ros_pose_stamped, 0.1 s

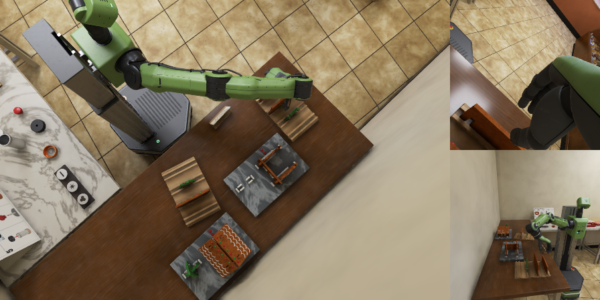R 462 -517 153, 17 3 -99, -14 99 1, 30, tips 15 25 124, 21 69 125, 4 70 125, -12 70 122. Base. Camera 7 -741 1397, 10 12 -99, 76 -65 0
pose: {position: {x: 0.4621, y: -0.5166, z: 0.1534}, orientation: {x: -0.067, y: 0.994, z: 0.010, w: 0.085}}
gripper: {position: 0.0298}
thumb: {thumb_x: 0.0149, thumb_y: 0.0247, thumb_z: 0.1243}
index: {index_x: 0.0211, index_y: 0.0692, index_z: 0.1254}
middle: {middle_x: 0.0039, middle_y: 0.0698, middle_z: 0.1251}
ring: {ring_x: -0.0124, ring_y: 0.0697, ring_z: 0.1217}
base: {forward: 0.0000, left: 0.0000, turn_left: 0.000}

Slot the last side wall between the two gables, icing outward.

pose: {position: {x: 0.4643, y: -0.5153, z: 0.1259}, orientation: {x: -0.073, y: 0.993, z: 0.013, w: 0.095}}
gripper: {position: 0.0294}
thumb: {thumb_x: 0.0150, thumb_y: 0.0246, thumb_z: 0.1243}
index: {index_x: 0.0211, index_y: 0.0691, index_z: 0.1254}
middle: {middle_x: 0.0039, middle_y: 0.0699, middle_z: 0.1251}
ring: {ring_x: -0.0125, ring_y: 0.0703, ring_z: 0.1218}
